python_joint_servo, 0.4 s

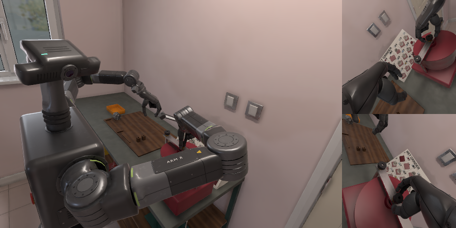R joints 107 25 -103 100 77 -54 48, 490 11 289, 0 0 -100, 82 58 0, 38, tips 15 20 124, 24 73 125, 6 73 125, -10 41 66, -21 39 60. L joints 122 66 -111 111 95 -58 17, 461 258 347, 0 0 -100, -88 48 0, 41, tips 15 -19 124, 24 -75 126, 7 -75 125, -10 -40 66, -22 -39 60. Torso joints 383. Base. Camera -61 -550 812, 58 70 -43, 79 -60 8
right.servo_j([1.860, 0.434, -1.806, 1.749, 1.344, -0.934, 0.840])
right.gripper.move(0.038)
right.move_thumb(0.015, 0.020, 0.124)
right.move_index(0.024, 0.073, 0.125)
right.move_middle(0.006, 0.073, 0.125)
right.move_ring(-0.010, 0.041, 0.066)
right.move_little(-0.021, 0.039, 0.060)
left.servo_j([2.131, 1.144, -1.932, 1.936, 1.650, -1.013, 0.303])
left.gripper.move(0.041)
left.move_thumb(0.015, -0.019, 0.124)
left.move_index(0.024, -0.075, 0.126)
left.move_middle(0.007, -0.075, 0.125)
left.move_ring(-0.010, -0.040, 0.066)
left.move_little(-0.022, -0.039, 0.060)
torso.move(0.383)
base.move(0.000, 0.000, 0.000)

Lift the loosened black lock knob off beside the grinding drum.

right.servo_j([1.926, 0.210, -1.853, 1.696, 1.248, -1.394, 1.730])
right.move_thumb(0.015, 0.020, 0.125)
right.move_middle(0.006, 0.073, 0.126)
right.move_ring(-0.010, 0.040, 0.066)
right.move_little(-0.021, 0.039, 0.059)
left.servo_j([2.132, 1.144, -1.931, 1.935, 1.652, -1.015, 0.302])
left.move_index(0.024, -0.074, 0.126)
left.move_ring(-0.010, -0.040, 0.067)
left.move_little(-0.021, -0.040, 0.060)
torso.move(0.382)
